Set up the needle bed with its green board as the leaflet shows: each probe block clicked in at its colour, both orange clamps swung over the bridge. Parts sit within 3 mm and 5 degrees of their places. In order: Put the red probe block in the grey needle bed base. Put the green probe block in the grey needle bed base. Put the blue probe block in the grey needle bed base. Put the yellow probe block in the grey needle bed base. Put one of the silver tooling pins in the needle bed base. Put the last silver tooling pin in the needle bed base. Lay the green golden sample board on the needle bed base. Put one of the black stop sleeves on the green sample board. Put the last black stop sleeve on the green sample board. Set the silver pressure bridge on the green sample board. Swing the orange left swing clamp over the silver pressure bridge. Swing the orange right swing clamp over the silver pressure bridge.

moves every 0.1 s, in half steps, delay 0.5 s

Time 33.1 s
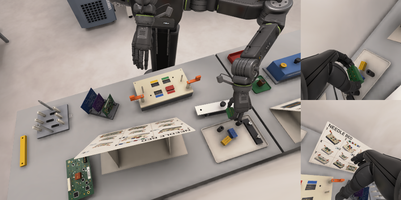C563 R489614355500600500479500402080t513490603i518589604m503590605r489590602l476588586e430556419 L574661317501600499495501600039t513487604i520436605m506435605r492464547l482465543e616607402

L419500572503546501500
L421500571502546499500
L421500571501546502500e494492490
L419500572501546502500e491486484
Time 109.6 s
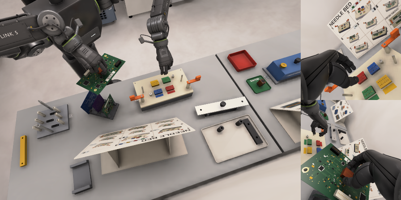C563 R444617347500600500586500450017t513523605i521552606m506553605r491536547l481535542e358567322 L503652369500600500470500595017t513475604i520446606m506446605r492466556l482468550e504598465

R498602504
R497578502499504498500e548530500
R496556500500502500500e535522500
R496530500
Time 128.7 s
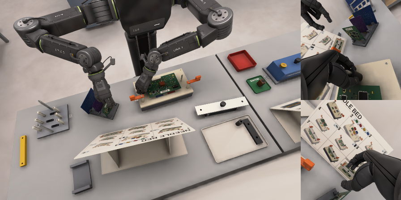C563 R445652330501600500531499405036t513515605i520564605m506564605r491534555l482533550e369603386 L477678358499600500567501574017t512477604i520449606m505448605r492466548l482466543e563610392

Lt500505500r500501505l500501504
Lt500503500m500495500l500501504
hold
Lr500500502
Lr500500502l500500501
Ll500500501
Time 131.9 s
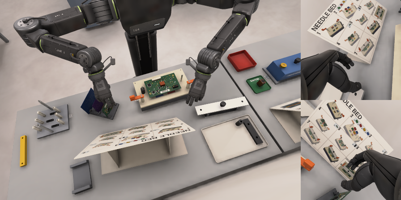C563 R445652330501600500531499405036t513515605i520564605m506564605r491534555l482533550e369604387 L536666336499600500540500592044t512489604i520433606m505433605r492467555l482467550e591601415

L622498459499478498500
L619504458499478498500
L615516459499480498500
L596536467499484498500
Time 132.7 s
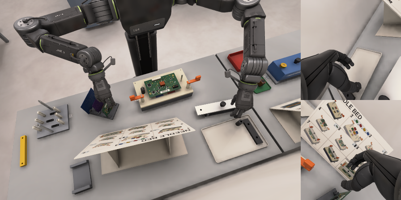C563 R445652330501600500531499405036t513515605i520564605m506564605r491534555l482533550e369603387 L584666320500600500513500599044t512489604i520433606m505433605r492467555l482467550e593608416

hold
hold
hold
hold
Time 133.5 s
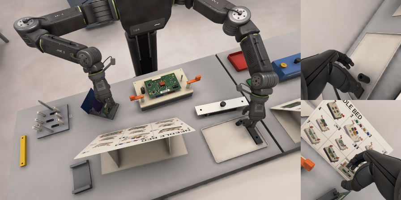C563 R445652330501600500531499405036t513515605i520564605m506564605r491534555l482533550e369603387 L599680314500600500504500600044t512489604i520433606m505433605r492467555l482467550e587620409

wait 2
L500516504t500494500i500505500m500505500e492504493
L499534505
L499546505i500505500m500505500
L498548504t500496500i500506500m500505500
L499538503t500496500i500506500m500505500
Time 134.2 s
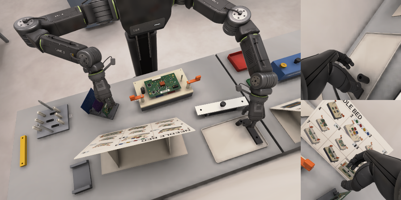C563 R445652330501600500531500405036t513515605i520564605m506564605r491534555l482533550e369603387 L598680314500600500504500600044t512489604i520433606m505433605r492467555l482467550e587620409

L499528503t500496500i500506500m500505500
Lt500496500i500507500m500505500
Lt500496500i500506500m500505500
Lt500495500i500507500m500505500
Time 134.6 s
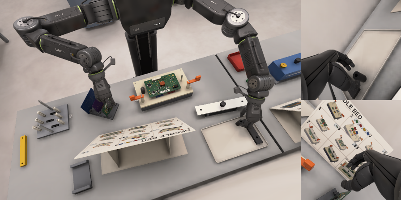C563 R445652330501600500531500405036t513515605i520564605m506564605r491534555l482533550e369603386 L598686314500600500504500600034t512484604i520438606m505438605r492467555l482467550e586622408

Lt500495500i500507500m500505500
Lt501500500i500502499m500505500
Lt501496499i499503499m500501499
Lt501490497i499505498m500502498r500499499l500500499
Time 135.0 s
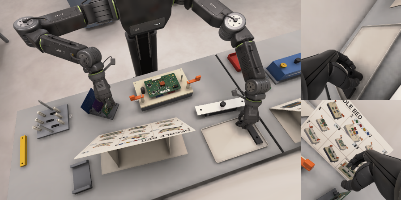C563 R445652330501600500531500405036t513515605i520564605m506564605r491534555l482533550e369603387 L598691314500600500504500600022t512479605i520446606m505444605r492467555l482467550e584626407

Lt501484496i499507498m500504498r500500497l500500498
Lt501485496m500505498
Li498508497m500507498l501500498
L500488504r500500498l501500498
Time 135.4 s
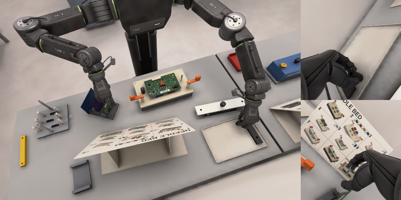C563 R445652330501600500531499405036t513515605i520564605m506564605r491534555l482533550e369603387 L598691314500600500504500600017t512479605i521450606m505448606r492467555l482467550e584626407

L500474504i498508497r500500498
L500452504m499507497r500500498l500500498
L498432504
L498408504500506500500r500500498l500500498
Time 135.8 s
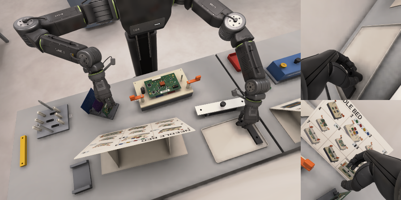C563 R445652330501600500531500405036t513515605i520564605m506564605r491534555l482533550e369603387 L598691314500600500504500600015t512476604i521450606m505447605r492466553l482467548e584626407

L496392505500516500500
Re502500496 L489380513500528500500e512446509
L475380524500538500500i498507498r499499498l500499499e516444516
L454396545500542500500
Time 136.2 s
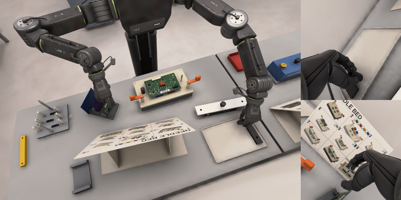C563 R445652330501600500531500405036t513515605i520564605m506564605r491534555l482533550e369603387 L599686314500600500504500600014t512476604i521451605m505448605r492467551l483467546e585624408

L433420564501546502500
L416450579503546501500
L407476587503546501500r500499499l500499499
L402492590501546502500
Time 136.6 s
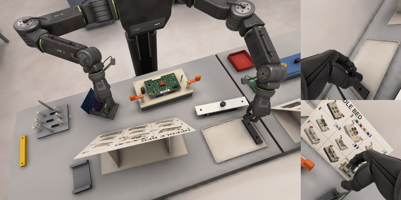C563 R445652330501600500531500405036t513515605i520564605m506564605r491534555l482533550e369603386 L597666315501600499515500599014t512476604i521451605m505448605r492467549l482467544e589615410

L400498591502546503500e527498551
L400500591502546503500e520496539
L400500591503546501500
L400502591503546501500r500499500
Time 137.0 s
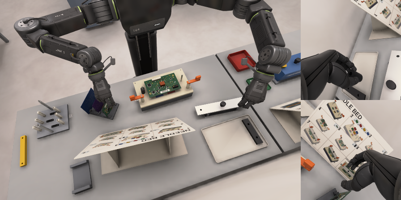C563 R445652330501600500531499405036t513515605i520564605m506564605r491534555l482533550e369604387 L585653326501600499542500591014t512476604i520451606m505448605r491466548l482466544e595607419

L400502591503546501500
L400502591504546502500
L402500590502546503500e503498510
L402500590502546503500
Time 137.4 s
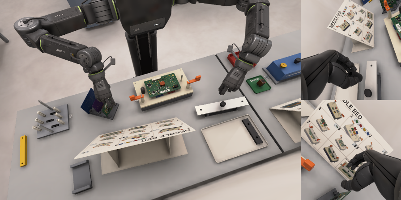C563 R445652330501600500531500405036t513515605i520564605m506564605r491534555l482533550e369604386 L568653341501600499565500576014t512476604i520451606m505448605r492465547l482465543e601606429

L403504589501542502500
L415518577503532501500
L434534562503522501500
L459544538
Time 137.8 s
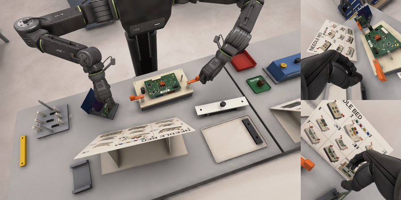C563 R445652330501600500531500405036t513515605i520564605m506564605r491534555l482533550e369604386 L550653357501600499584499555014t512476604i520451606m505448605r492464547l482465543e603607434

L482542520501506502500
L493528508
hold
hold
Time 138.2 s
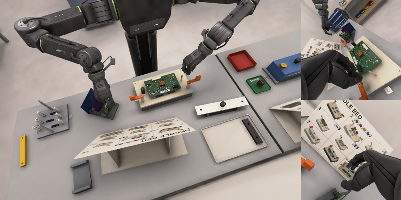C563 R445652330501600500531500405036t513515605i520564605m506564605r491534555l482533550e369604386 L534655371501600499594499534014t512476604i520451606m505448605r492464547l482465543e603607435

hold
L500500504502500503500
L499500505503500505500
L499502505
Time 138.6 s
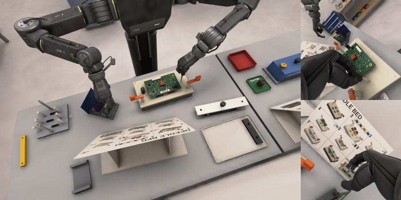C563 R445652330501600500531500405036t513515605i520564605m506564605r491534555l482533550e369604386 L530661375501600500595499530014t512476604i520451606m505448605r492464547l482465543e603609433

L498504504
L499504503
L499506503t500487496r500499500
L501510502
L501514502
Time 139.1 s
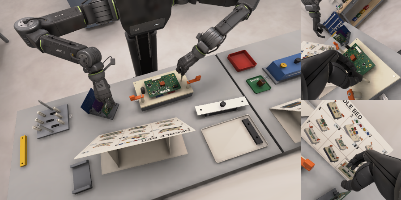C563 R445652330501600500531499405036t513515605i520564605m506564605r491534555l482533550e369604386 L530661375499600501595501530014t512476604i520451606m505448605r492464547l482465543e603610434

hold
L499504503
hold
hold
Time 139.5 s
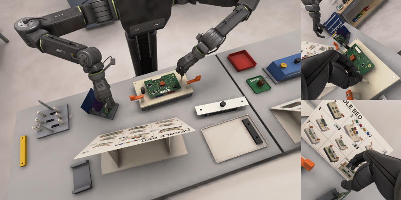C563 R445652330501600500531500405036t513515605i520564605m506564605r491534555l482533550e369604386 L530662375498600501595501530014t512476604i520451606m505448605r492464547l482465543e603611434

L499514503
L499530503e499508494
L501544502e499512494
L501546502e499512494
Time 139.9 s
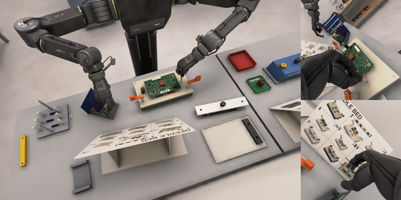C563 R445652330501600500531500405036t513515605i520564605m506564605r491534555l482533550e369604386 L530664375498600501595501530014t512476604i520451606m505448605r492464547l482465543e603612434

L501546502
L501540502
L501530502
L499522503
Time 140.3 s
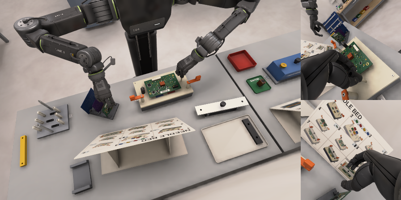C563 R445652330501600500531500405036t513515605i520564605m506564605r491534555l482533550e369604386 L530668375498600502595501530014t512476604i520451606m505448605r492464547l482465543e603612433

L499512503
hold
hold
hold
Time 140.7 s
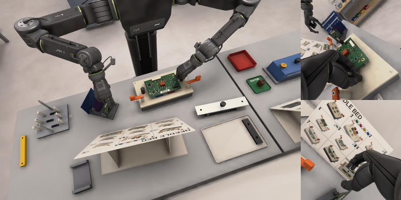C563 R445652330501600500531499405036t513515605i520564605m506564605r491534555l482533550e369604386 L530676375498600502595501530014t512476604i520451606m505448605r492464547l482465543e603615432

hold
hold
L501500502
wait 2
Lt501493499i499503499m500504499
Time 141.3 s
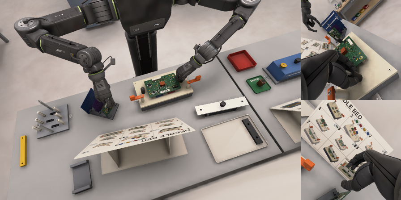C563 R445652330501600500531500405036t513515605i520564605m506564605r491534555l482533550e369604386 L530678375498600501595501530014t512476604i520451606m505448605r492464547l482465543e603616432

Lt501500500i500501500m500501500
Lt500501500i500499500m500499500
Lt500501500i500498500m500498500
Lt500502500i500498500m500497500
Lt500502500i500497500m500497500
Lt500507500i500489500m500493500r500502502l500501503
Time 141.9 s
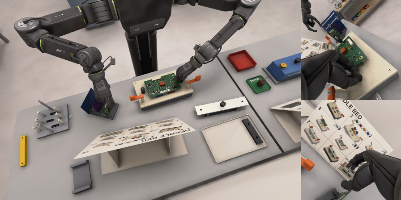C563 R445652330501600500531499405036t513515605i520564605m506564605r491534555l482533550e369604386 L530678375498600501595501530015t512477605i520451606m505448605r492464547l482465543e603616432

Lt501505500r500501502
Lt501503500r500502505l501502505
Lr500500504l500500503
Lr500501503
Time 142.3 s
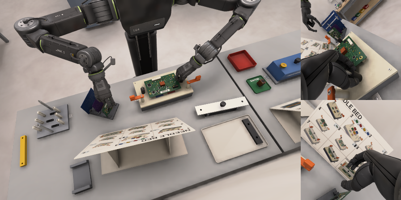C563 R445652330501600500531500405036t513515605i520564605m506564605r491534555l482533550e369604386 L530678375498600501595501530020t512479605i520448606m505445605r492464547l482465543e603616432

Lr500500502l500500501
Lm501500500r500500502l500500501
Lr500500502
Ll500500501
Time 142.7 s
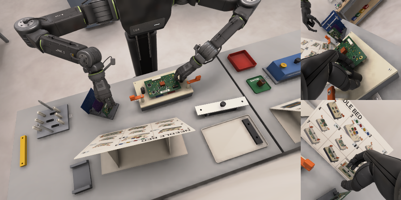C563 R445652330501600500531500405036t513515605i520564605m506564605r491534555l482533550e369604386 L530678375498600501595501530033t512484605i520438606m505439605r492465551l482467547e603616432

Lr500500501
Ll501501501
hold
L501484502t500504500i500496500m500495500r500501501
L501460502t500507500i500493500m500492500
L506434499500494500500
L514418492500482500500
L525420483500470500500
L531432477500462500500e506462522
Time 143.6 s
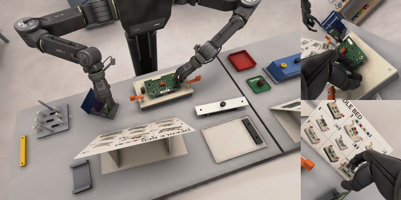C563 R445652330501600500531500405036t513515605i520564605m506564605r491534555l482533550e369604386 L530678375498600501595501530033t512484605i520438606m506439605r492466555l482467550e603616432

Re502492496 L539450472500456500500e505470525
L545464467500454500500
L551476464500454500500
L552486463499454498500
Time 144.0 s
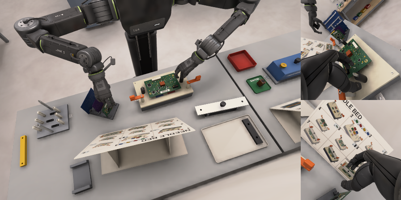C563 R445652330501600500531500405036t513515605i520564605m506564605r491534555l482533550e369604386 L531668374498600501594501534046t512490605i520431606m506431606r492467556l482467550e603613434

L554492462499454498500
L554496462499454498500
L554498462499454498500
L554498462499454498500
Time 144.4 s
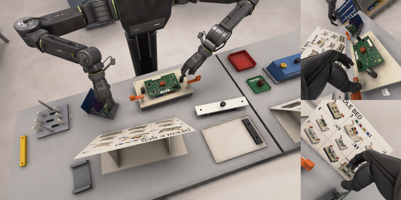C563 R445652330501600500531499405036t513515605i520564605m506564605r491534555l482533550e369603386 L538658369498600501582501557047t512490605i520431606m506431606r492467556l482467550e605607438

L554498462499454498500
L554500462499454498500e496492489
L553500460499454498500e495490487
L553498460499454498500e495488487
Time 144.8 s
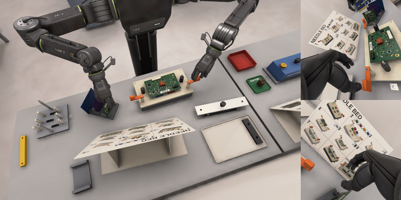C563 R445652330501600500531500405036t513515605i520564605m506564605r491534555l482533550e369603386 L547656362498600501563501578047t512490605i520431606m506431606r492467556l482467550e605606440

L554498462499454498500
L553498460499454498500
L552504463499454498500
L552512463498456497500
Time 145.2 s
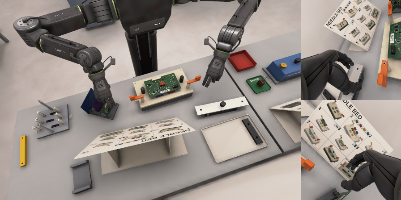C563 R445652330501600500531499405036t513515605i520564605m506564605r491534555l482533550e369603386 L557656355499600500538500593047t512490605i520431606m506431606r492467556l482467550e605606440

L549522465498454497500
L544532468499454498500
L535548473499458498500
L529564478499464498500
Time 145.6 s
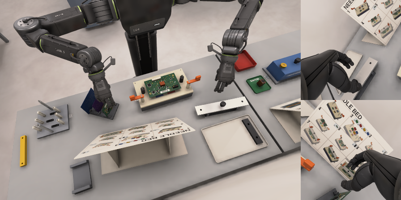C563 R445652330501600500531499405036t513515605i520564605m506564605r491534555l482533550e369603386 L567656347499600500510500600047t512490605i520431606m506431606r492467556l482467550e604604437

L520570486499474498500e488522472
L509562495499486498500
L503544501
hold
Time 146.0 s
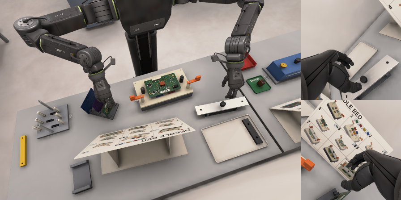C563 R445652330501600500531499405036t513515605i520564605m506564605r491534555l482533550e369603386 L576660340499600500481500598047t512490605i520431606m506431606r492467556l482467550e602605432

hold
hold
hold
L499518503t500494500i500504500m500505500
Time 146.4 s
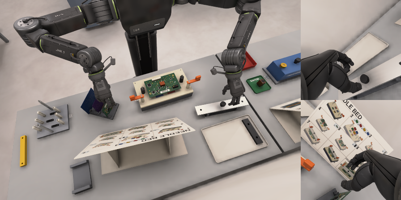C563 R445652330501600500531499405036t513515605i520564605m506564605r491534555l482533550e369603386 L580670337500600499465501594047t512490605i520431606m506431606r492467556l482467550e600609428

L498536501
L498548501503498501500i500505500m500505500
L498546501t500495500i500507500m500506500
L499538503t500496500i500507500m500506500
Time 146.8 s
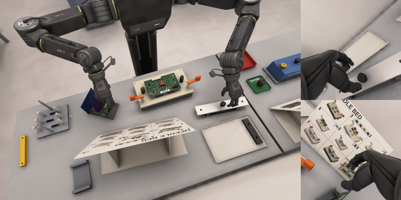C563 R445652330501600500531499405036t513515605i520564605m506564605r491534555l482533550e369603386 L580674337500600499464501593047t512490605i520431606m506431606r492467556l482467550e600610427

L499526503t500496500i500507500m500506500
L499514503t500496500i500507500m500506500
Lt500495500i500507500m500506500
Lt500495500i500508500m500506500
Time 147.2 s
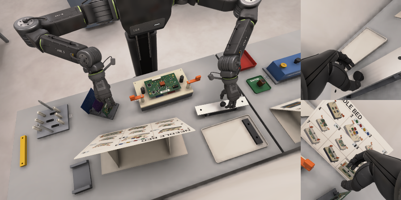C563 R445652330501600500531499405036t513515605i520564605m506564605r491534555l482533550e369603386 L580680337500600500463500593037t513485605i520435606m506436606r492467556l482467550e600613426

Lt500495499i500502499m500501499
Li499505499m500503499
Lt501488497i498508497m499506497r500500498l500500499
Lt502482494i498512496m499510496l500500498
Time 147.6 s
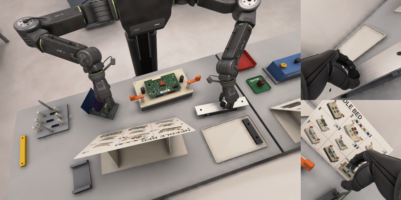C563 R445652330501600500531499405036t513515605i520564605m506564605r491534555l482533550e369603387 L580685337500600500463500593024t513480605i520444606m506443606r492467556l482467550e599615425

Lt502480494i498513496m499511496r500500497
Ll501500498
Lr500500498l501500498
Lr500500498
Lr500500498l500500498
hold
